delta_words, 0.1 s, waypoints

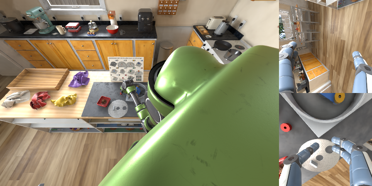R -129 804 504, 8 100 -5, 82 -9 -57, 29, tips 0 -24 145, 12 23 147, -12 23 147. L -545 656 -178, -82 57 9, 57 82 -6, 126, tips 0 75 145, 12 -74 147, -12 -74 147. Base. Head -54 56. Camera 922, 0 83 56, 100 0 0

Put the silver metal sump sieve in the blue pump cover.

R left 60 down 10 near 40 tipnear 1 ccw 16 tipright 2 close 1t500500500i500500500m500500500 L right 1 away 1 B500500500 E505500
